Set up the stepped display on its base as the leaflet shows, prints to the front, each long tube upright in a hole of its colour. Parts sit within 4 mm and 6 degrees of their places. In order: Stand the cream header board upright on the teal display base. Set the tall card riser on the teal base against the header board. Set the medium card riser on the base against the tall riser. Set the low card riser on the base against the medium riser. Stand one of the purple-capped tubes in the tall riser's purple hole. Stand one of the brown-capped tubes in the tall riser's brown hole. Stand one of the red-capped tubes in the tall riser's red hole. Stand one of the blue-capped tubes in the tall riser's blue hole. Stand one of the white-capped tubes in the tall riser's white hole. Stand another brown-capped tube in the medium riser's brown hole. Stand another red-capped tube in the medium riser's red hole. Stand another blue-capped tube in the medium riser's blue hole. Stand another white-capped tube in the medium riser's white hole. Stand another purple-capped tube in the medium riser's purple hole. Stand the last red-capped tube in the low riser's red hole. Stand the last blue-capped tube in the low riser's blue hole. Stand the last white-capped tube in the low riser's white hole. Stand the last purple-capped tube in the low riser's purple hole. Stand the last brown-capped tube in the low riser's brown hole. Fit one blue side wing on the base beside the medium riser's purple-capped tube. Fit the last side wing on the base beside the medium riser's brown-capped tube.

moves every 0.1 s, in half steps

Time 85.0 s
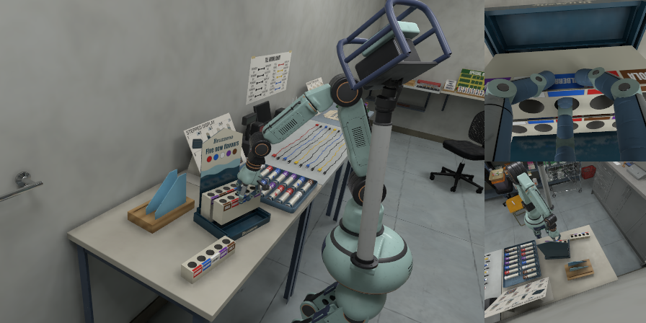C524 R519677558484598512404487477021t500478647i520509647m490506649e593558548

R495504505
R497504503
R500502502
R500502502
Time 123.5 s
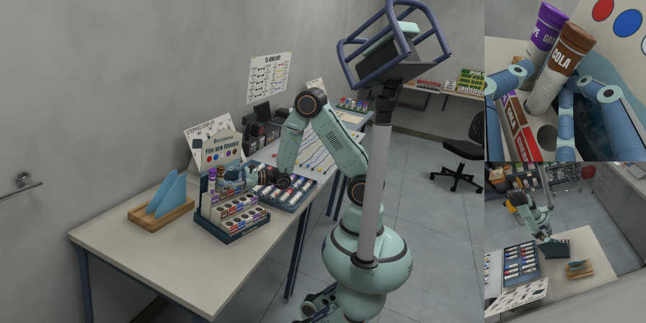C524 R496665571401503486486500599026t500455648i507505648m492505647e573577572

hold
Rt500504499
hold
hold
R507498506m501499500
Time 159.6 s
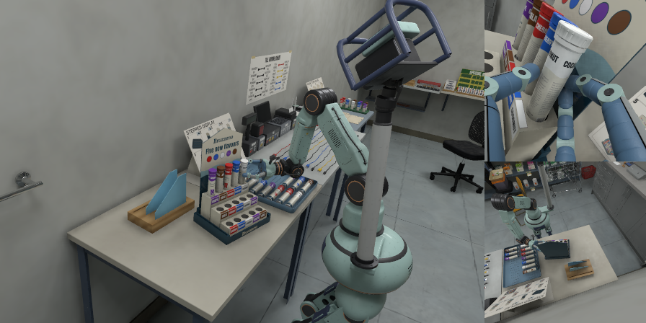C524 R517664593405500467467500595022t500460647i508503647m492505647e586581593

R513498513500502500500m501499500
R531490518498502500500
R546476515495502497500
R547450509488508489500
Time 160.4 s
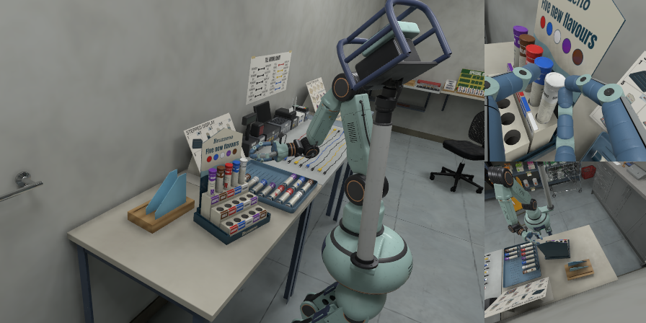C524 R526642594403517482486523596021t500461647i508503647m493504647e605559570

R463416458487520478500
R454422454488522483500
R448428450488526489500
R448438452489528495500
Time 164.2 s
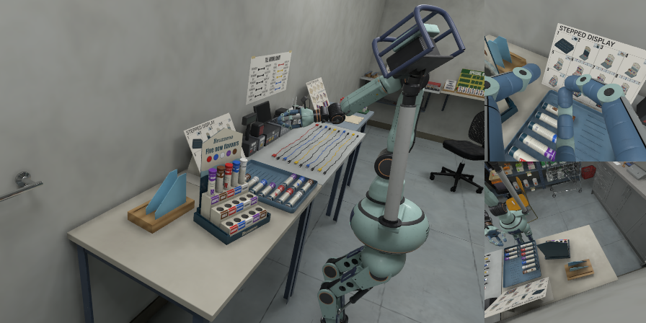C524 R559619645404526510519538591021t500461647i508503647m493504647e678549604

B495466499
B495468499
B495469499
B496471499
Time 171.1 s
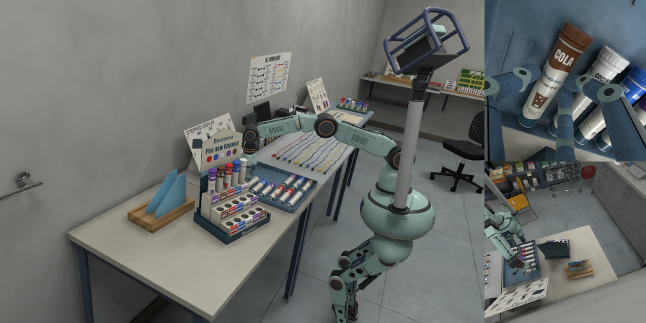C524 R525703649501600502587500450021t500461647i508503647m493504647e609620640

R495514503
R498506501
Ri499501500
Ri498501500
hold
Rt500510500i499500500
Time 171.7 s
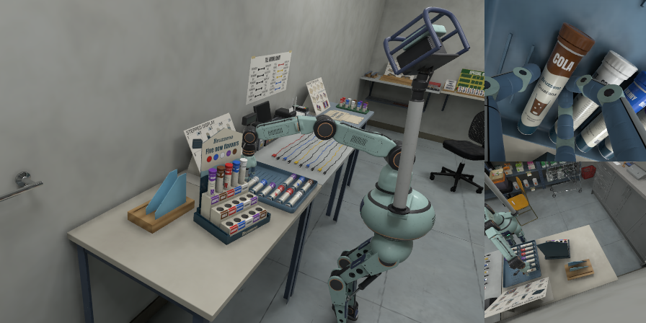C524 R525705649501600502587500450022t500461647i507505647m493504647e608622641

Rt500516500
Rt500516500
Rt500517499i500498499m501498499
Rt500520496i500494498m501494497
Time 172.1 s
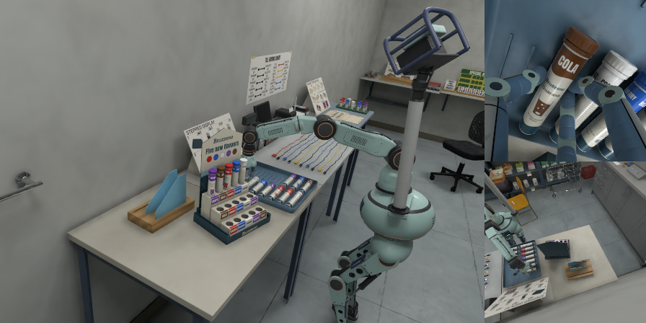C524 R525705649501600502587501450019t500469649i507508648m492508648e608622641

Rt500524493i500490497m502490496
Rt500527489i500486496m503486495
Rt500527488i498484495m504483493
Rt500528488i497483494m506482492
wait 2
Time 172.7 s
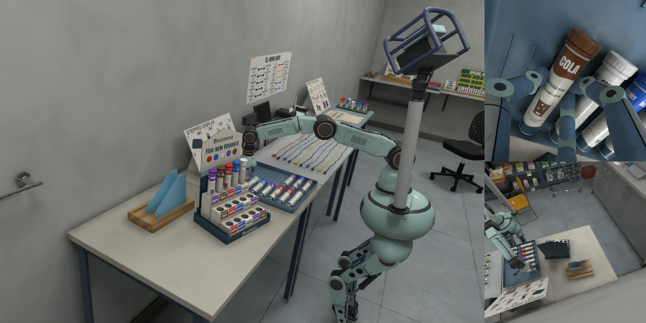C524 R525705649501600502587501450018t500471649i507508647m492508647e608622641

R502490499
R500474498
R502450492504498501500t500509496i500494500m501494500
R505430481510494502500t500514493i500491499m501491499
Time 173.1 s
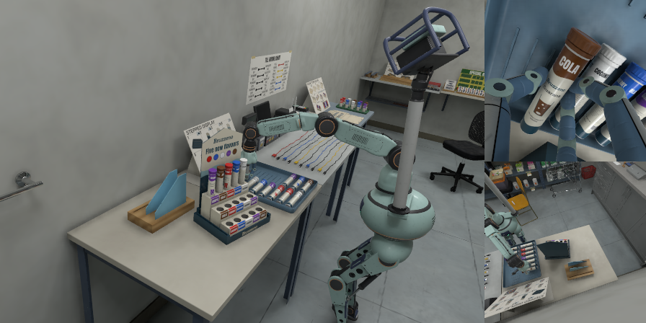C524 R525697648500600504587502451019t500470649i507508648m492508648e609618640

R512426458522486503500t500516492i500487498m502487498
R519430437534480506500t500521490i499484496m503483495
R525434424539478509500t500527488i497483495m505482494
R526436418543476510500i496483493m506482492
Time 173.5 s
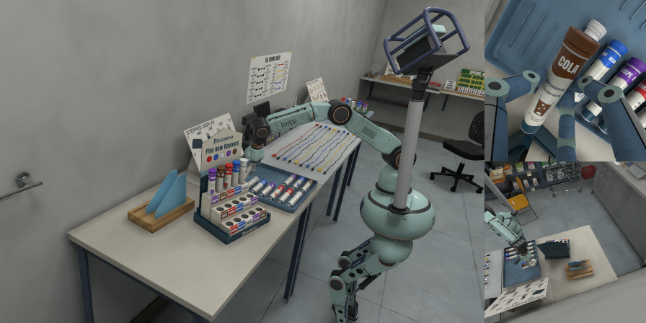C524 R530682635491596528593518467018t500469648i508507648m493507648e616599628

R526438418545474509500
R526436416545474509500
R528438416545476511500
R528440418545476511500
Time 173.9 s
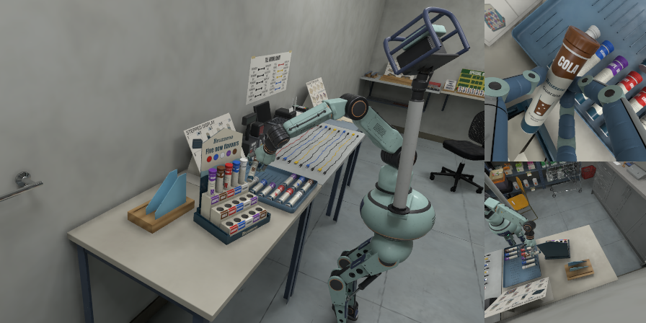C524 R536668617475579555594533494018t500469648i508507648m493507648e626587613

R524442419543474508500
R519444420543474508500
R511452420543472510500
R502464422540468512500
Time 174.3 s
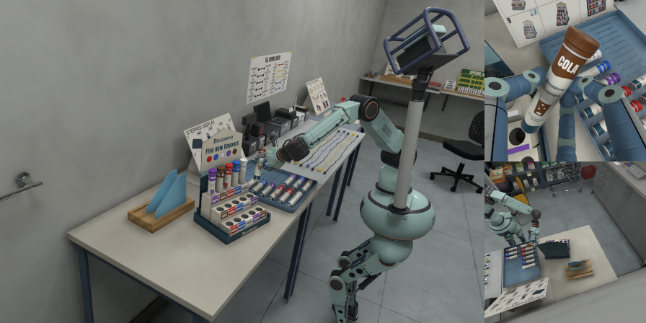C524 R539656600456556570589538525018t500469648i508507648m493507648e632585601

R489474427538464511500
R478482429536462511500
R465496430534460512500
R453504431532456512500
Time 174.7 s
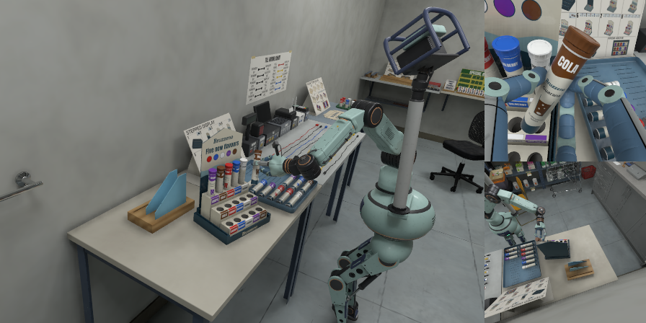C524 R533652584431532565573534559018t500469648i508506648m493507648e634588592

R442514435530454511500
R433520437528452511500
R427526437529450509500
R426526439529448509500
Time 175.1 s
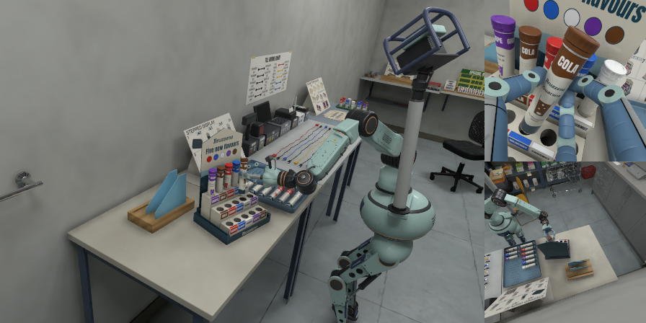C524 R518656569410514542544522587018t500469648i508506648m493507648e630597588

R424528441529448509500
R426526441526448510500
R434524449523454508500
R444520458521460507500
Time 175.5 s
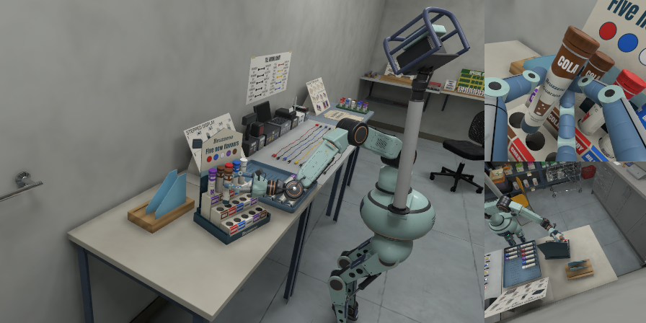C524 R503660554401502510510506599018t500469648i508506647m493507648e623607589

R459512472515472506500
R475508486508482502500
R487502495
hold
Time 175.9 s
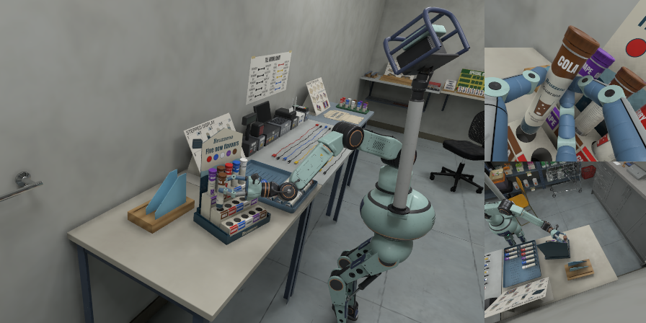C524 R498662550400500499499500600017t500469648i508506647m493507648e620612590

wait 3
R500500502
R500500502
R500500502
R500500502
hold
hold
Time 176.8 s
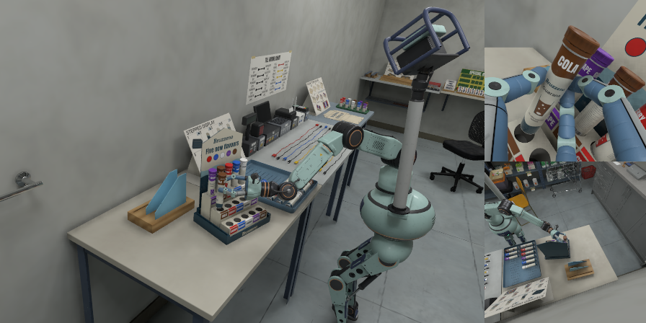C524 R498662551400500499499500600017t500469648i508506647m493507648e620612591

R502502500
R504506499
R504514499499500498500
R504522499497500497500
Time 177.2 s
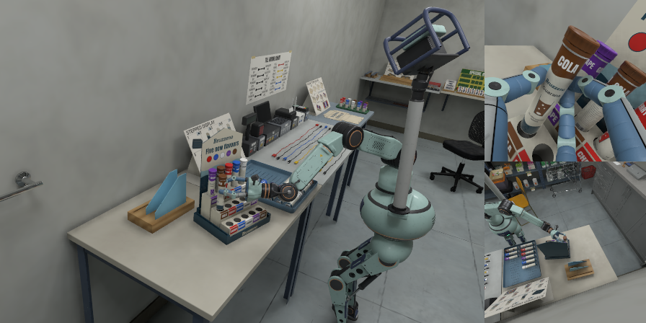C524 R499664551400501499499501600017t500469648i508506647m493507648e620612591

R502526500
R500528500
R500530502
R501530502
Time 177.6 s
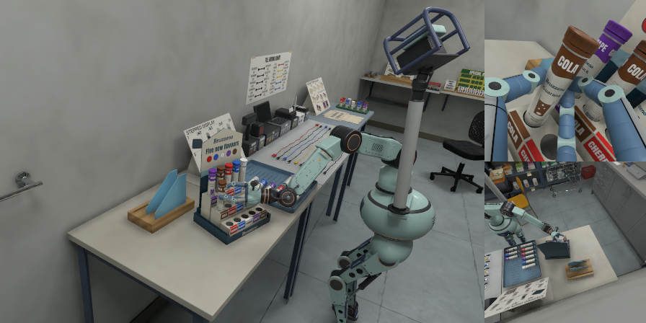C524 R499671551400501499499502600017t500469648i508506647m493507648e619616590

R501522502
R500514500
hold
hold
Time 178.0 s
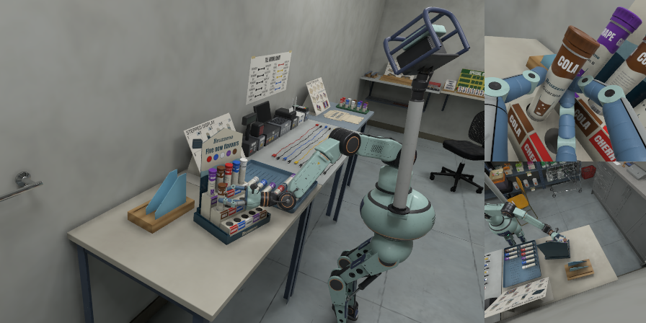C524 R499673551400501499499502600017t500469648i508506647m493507648e618619590

hold
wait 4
Rt500483499i499495498m499495497
Rt500484499i498493498m499493497
Rt500485498i498492497m498492497
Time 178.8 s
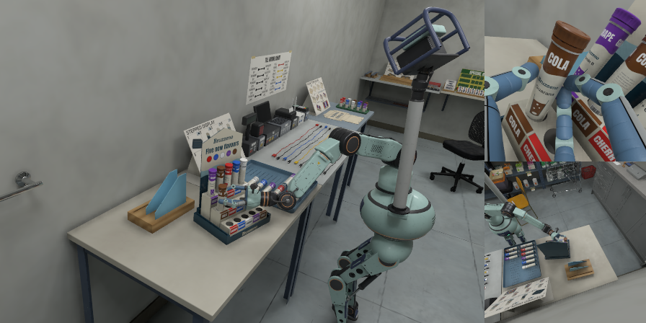C524 R499673551400501499499502600023t500456647i507501646m492501645e618619590

R500500498t500489498i498498498m499496498
Rt500501500i500502500m501501500
Rt500505501i500505501m502506502
Rt500508502m505509503
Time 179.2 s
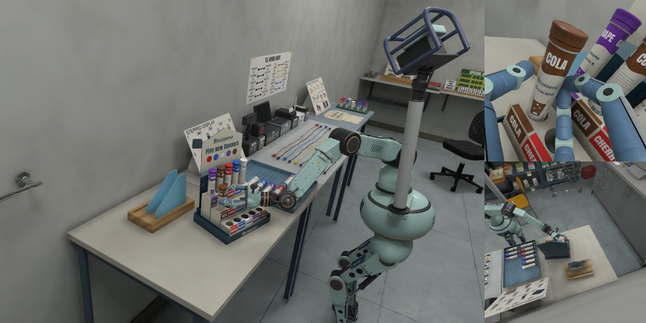C524 R499673551400501499499502600024t500455647i507502646m492504646e618619590

Rt500505501i500502501m504507503
Rt500503500m501501501
Rt500502499m499497499
Rt500502499i499500500m499496498
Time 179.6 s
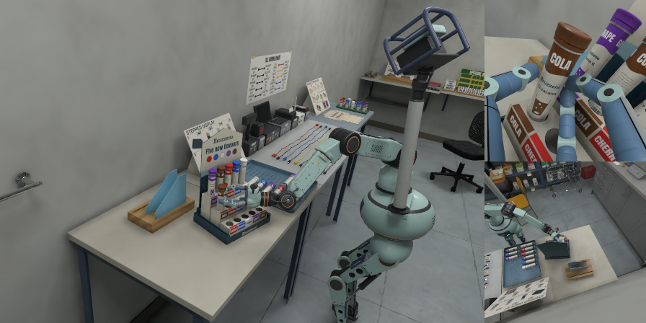C524 R499673551400501499499502600023t500460647i508504647m493506648e618619589

hold
R502500500m500498499
R507500506
R514498510
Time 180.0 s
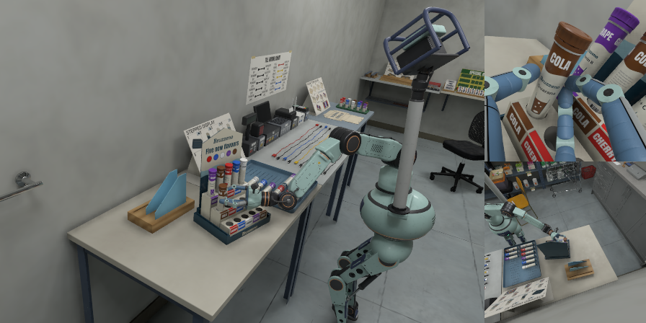C524 R500673552400501499499502600022t500460647i508504647m493504647e618618590

R535492510499502498500
R557490512493506494500
R568488525484518490500
R569494537473530485500
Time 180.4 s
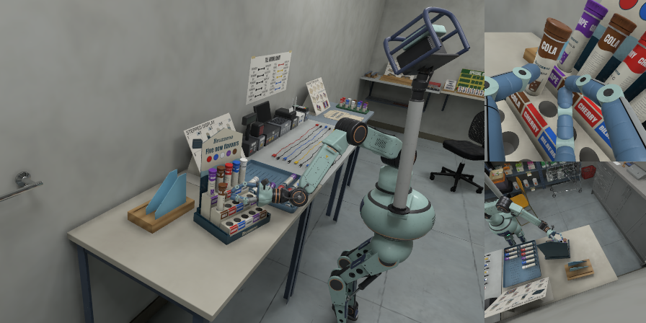C524 R512671557400507507507510599022t500460647i507504647m492504647e622607590

R568498549466538479500
R570500558460544476500
R567502561459546476500
R567502561459546476500
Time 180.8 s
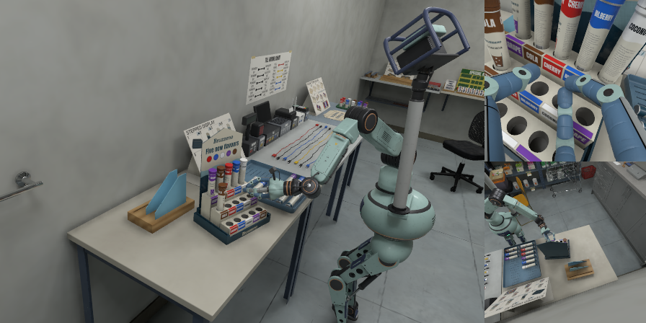C524 R527672570410530531540534585022t500460647i507504647m492504647e630594591

R564506561459546474500
R559510562459546474500
R557514563459546474500
R554516566457546473500
